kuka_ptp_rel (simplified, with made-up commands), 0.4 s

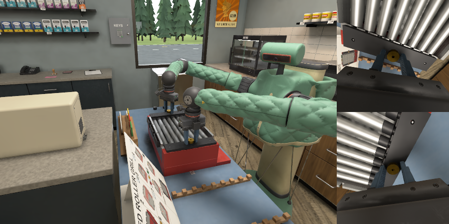R joints 107 40 -97 107 -77 90 -149, 738 -125 159, 0 0 -100, 56 -83 0, 39. L joints 117 49 -109 108 106 -86 153, 739 236 159, 0 -1 -100, -99 -12 0, 38. Torso joints 487. Base. Camera 1038 898 613, -26 -88 -40, -96 28 0

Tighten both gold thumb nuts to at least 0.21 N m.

R: PTP_REL {A1 -0.74, A2 0.20, A3 0.89, A4 0.17, A5 -0.64, A6 0.19, A7 -8.22}
R: GRIP(0.0)
L: PTP_REL {A1 0.10, A2 -0.14, A3 -0.17, A4 -0.12, A5 0.15, A6 0.09, A7 8.36}
L: GRIP(0.2)
